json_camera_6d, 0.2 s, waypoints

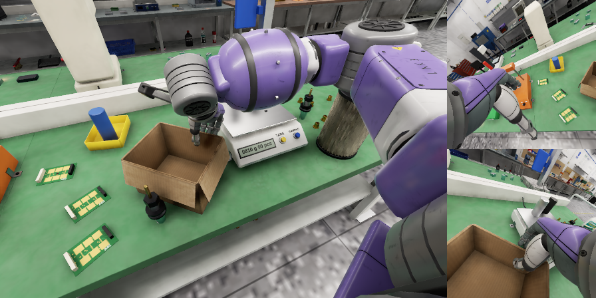R -58 -35 503, -16 67 72, 34 -65 68, 31, tips 15 24 124, 21 70 125, 4 71 125, -13 72 121. L -324 -20 95, 0 72 69, 69 50 -52, 96, tips 15 12 123, 21 -106 124, 4 -106 125, -13 -107 122. Camera 1153, 0 -72 -69
{"right": {"position": [-0.058, -0.035, 0.503], "rotation": [-0.926, -0.357, 0.126, 0.343, -0.649, 0.679], "gripper": 0.031, "thumb": [0.015, 0.024, 0.124], "index": [0.021, 0.070, 0.125], "middle": [0.004, 0.071, 0.125], "ring": [-0.013, 0.072, 0.121]}, "left": {"position": [-0.324, -0.020, 0.095], "rotation": [0.721, -0.479, 0.500, 0.693, 0.499, -0.521], "gripper": 0.096, "thumb": [0.015, 0.012, 0.123], "index": [0.021, -0.106, 0.124], "middle": [0.004, -0.106, 0.125], "ring": [-0.013, -0.107, 0.122]}}

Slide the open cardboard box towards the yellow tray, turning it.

{"right": {"position": [-0.058, -0.034, 0.503], "rotation": [-0.926, -0.357, 0.127, 0.343, -0.650, 0.678], "gripper": 0.027, "thumb": [0.015, 0.026, 0.124], "index": [0.021, 0.066, 0.125], "middle": [0.004, 0.068, 0.125], "ring": [-0.013, 0.069, 0.121]}, "left": {"position": [-0.324, -0.020, 0.095], "rotation": [0.721, -0.479, 0.500, 0.693, 0.498, -0.521], "gripper": 0.096, "thumb": [0.015, 0.012, 0.123], "index": [0.021, -0.106, 0.124], "middle": [0.004, -0.106, 0.125], "ring": [-0.013, -0.107, 0.122]}}
